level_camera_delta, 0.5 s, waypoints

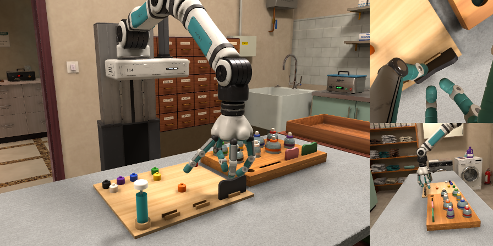R 116 299 736, 0 100 0, 54 0 -84, 26, tips 0 -22 146, 112 -36 129, 12 17 146, -12 17 146, -113 -37 129. Base. Camera 382, 0 23 97, 100 1 0

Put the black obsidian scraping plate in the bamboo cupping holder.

R502537499500500500501t500500500i500500500m500499500r500500500l501500501 B500500500
